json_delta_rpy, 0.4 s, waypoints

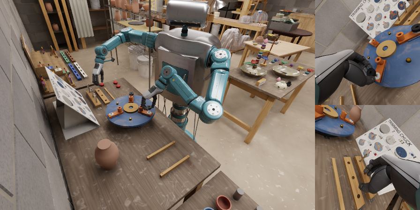R 400 -460 112, 0 0 -100, 92 39 0, 35, tips 15 22 124, 24 72 125, 6 71 126. L 391 25 145, -1 0 -100, -92 39 1, 22, tips 15 -27 125, 25 -66 126, 7 -64 126. Base. Camera 910 509 706, -61 -50 -61, -65 76 3

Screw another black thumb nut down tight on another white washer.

{"right": {"position": {"x": -0.1, "y": 0.6, "z": 0.4}, "rotation": {"roll": 0.1, "pitch": 0.0, "yaw": -0.4}, "grip": 0.37, "thumb": {"thumb_x": 0.1, "thumb_y": -0.6, "thumb_z": -0.1}, "index": {"index_x": 0.0, "index_y": 0.1, "index_z": 0.0}, "middle": {"middle_x": 0.0, "middle_y": -0.1, "middle_z": 0.0}}, "left": {"position": {"x": 1.7, "y": 1.1, "z": -10.4}, "rotation": {"roll": -0.1, "pitch": -0.1, "yaw": -0.2}, "grip": 0.08, "thumb": {"thumb_x": 0.4, "thumb_y": -10.8, "thumb_z": -3.1}, "index": {"index_x": -1.2, "index_y": 6.7, "index_z": -2.0}, "middle": {"middle_x": -0.1, "middle_y": 4.3, "middle_z": -1.4}}, "base": {"forward": -0.3, "left": 0.2, "turn_left": 0.0}}
